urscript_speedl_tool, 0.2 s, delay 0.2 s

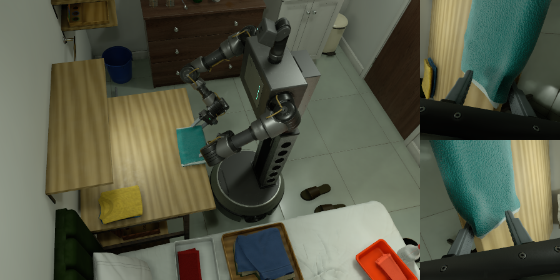R -3 1650 1223, -70 63 -32, -62 -77 -16, 51. L 49 1650 1011, -78 63 -2, 62 77 16, 57. Base. Camera 2429, 4 82 56, 100 -5 0

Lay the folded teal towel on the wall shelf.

speedl(in_tool([-0.001, 0.004, 0.008, 0.01, -0.01, 0.00]), a=5) # right
rq_move(168) # right
speedl(in_tool([-0.002, -0.016, 0.023, 0.00, 0.00, 0.00]), a=5) # left
rq_move(164) # left
set_base([0.000, 0.000, 0.00])
